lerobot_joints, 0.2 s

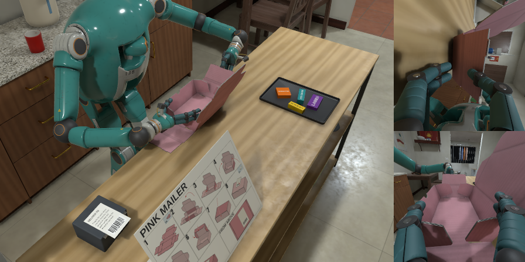R joints 37 44 -14 97 -52 60 -171, 479 -95 85, 8 100 -3, 99 -8 8, 126, tips 0 -75 145, 12 74 147, -12 74 146. L joints 27 59 -3 101 -56 66 -74, 464 217 63, 18 -93 -32, 0 -33 95, 29, tips 0 24 145, 12 -23 147, -12 -23 147. Torso joints 434. Base. Camera 1178 -984 995, -43 60 -68, 81 58 0
{"right_j1.pos": 36.7, "right_j2.pos": 43.9, "right_j3.pos": -14.1, "right_j4.pos": 97.0, "right_j5.pos": -51.8, "right_j6.pos": 60.2, "right_j7.pos": -171.3, "right_grip.pos": 100, "right_thumb_x.pos": 0.0, "right_thumb_y.pos": -74.6, "right_thumb_z.pos": 145.4, "right_index_x.pos": 11.5, "right_index_y.pos": 73.9, "right_index_z.pos": 146.9, "right_middle_x.pos": -11.5, "right_middle_y.pos": 74.1, "right_middle_z.pos": 146.2, "left_j1.pos": 26.5, "left_j2.pos": 58.8, "left_j3.pos": -3.4, "left_j4.pos": 100.7, "left_j5.pos": -56.3, "left_j6.pos": 65.6, "left_j7.pos": -73.9, "left_grip.pos": 23, "left_thumb_x.pos": 0.0, "left_thumb_y.pos": 23.9, "left_thumb_z.pos": 145.2, "left_index_x.pos": 11.5, "left_index_y.pos": -22.7, "left_index_z.pos": 146.6, "left_middle_x.pos": -11.5, "left_middle_y.pos": -22.6, "left_middle_z.pos": 146.6, "t1.pos": 434.4, "forward.pos": 0.0, "left.pos": 0.0, "turn_left.pos": 0.0}

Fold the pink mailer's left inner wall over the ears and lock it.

{"right_j1.pos": 36.4, "right_j2.pos": 43.5, "right_j3.pos": -14.1, "right_j4.pos": 96.7, "right_j5.pos": -52.0, "right_j6.pos": 60.3, "right_j7.pos": -172.2, "right_grip.pos": 100, "right_thumb_x.pos": 0.0, "right_thumb_y.pos": -74.8, "right_thumb_z.pos": 145.9, "right_index_x.pos": 11.5, "right_index_y.pos": 74.2, "right_index_z.pos": 147.1, "right_middle_x.pos": -11.5, "right_middle_y.pos": 73.4, "right_middle_z.pos": 146.8, "left_j1.pos": 26.6, "left_j2.pos": 58.9, "left_j3.pos": -3.3, "left_j4.pos": 100.8, "left_j5.pos": -56.2, "left_j6.pos": 65.6, "left_j7.pos": -73.8, "left_grip.pos": 24, "left_thumb_x.pos": 0.0, "left_thumb_y.pos": 24.5, "left_thumb_z.pos": 145.5, "left_index_x.pos": 11.5, "left_index_y.pos": -22.7, "left_index_z.pos": 146.2, "left_middle_x.pos": -11.5, "left_middle_y.pos": -22.7, "left_middle_z.pos": 146.3, "t1.pos": 433.9, "forward.pos": 0.0, "left.pos": -0.1, "turn_left.pos": 0.0}
